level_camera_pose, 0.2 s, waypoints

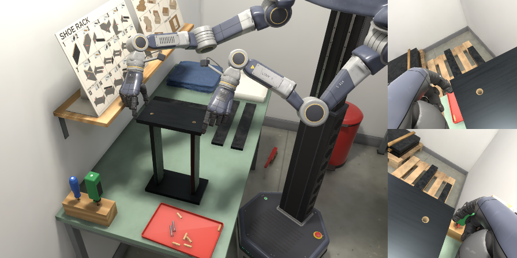R -192 714 1022, 16 98 -7, -33 -1 -94, 52, tips 18 1 125, 16 94 125, 6 44 74, -10 41 66, -21 39 60. L 55 715 941, -23 97 6, 30 1 96, 53, tips 17 1 125, 18 -92 126, 6 -44 75, -10 -40 65, -21 -39 60. Base. Camera 1093, 0 62 79, 100 0 0
R452678506516598493467499406052t500500500i500500500m500500500r500500500l500500500 L514679485477597506530501596053t500500500i500500500m500500500r500500500l500500500 B500500500

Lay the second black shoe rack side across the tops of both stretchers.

R453678505517598492466499406051t519501499i499500500 L513678486475597507528501596051t518498500i501500500l500500499
